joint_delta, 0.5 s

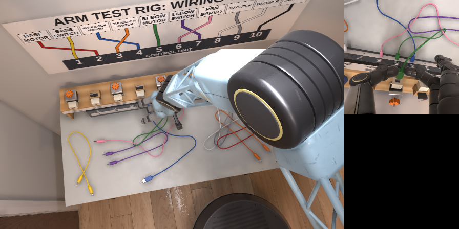R joints -22 53 2 106 -25 9 -47, 704 263 143, 23 5 -97, -7 100 3, 12, tips 0 -19 157, 30 93 177, 0 16 160, -30 94 177. Torso joints 766. Base. Camera 362 338 1157, 28 -8 -96, -27 -96 0

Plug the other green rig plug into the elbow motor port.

R514506512484501515494488t500506496i500501499m500492496 B500500500
